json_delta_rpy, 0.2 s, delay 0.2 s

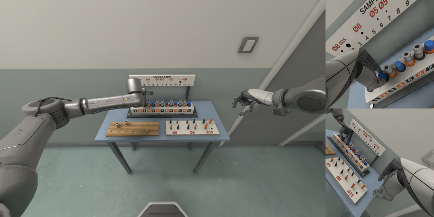R 510 -359 231, 19 7 -98, 92 34 21, 17, tips 15 28 134, 17 73 135, 7 47 80, -11 44 72. L 729 133 88, 2 2 -100, -100 -1 -2, 5, tips 16 -35 134, 19 -64 135, 7 -49 68, -11 -46 61. Base. Head 0 43. Camera 137 -2 594, 72 0 -69, 0 -100 0

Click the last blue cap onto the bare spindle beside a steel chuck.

{"left": {"position": {"x": 0.0, "y": 0.0, "z": -1.6}, "grip": 0.00}}
